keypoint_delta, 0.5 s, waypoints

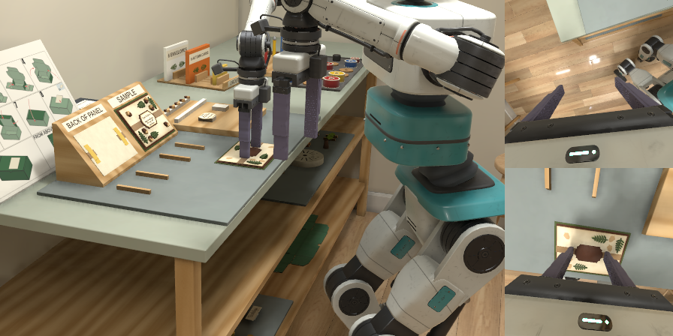R 6 597 1697, 0 100 0, 32 0 95, 75. L 86 419 1230, 0 100 0, 44 0 90, 126. Base. Camera 626, 1 36 93, 100 -2 0

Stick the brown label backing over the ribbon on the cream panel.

R498494493 B500500500
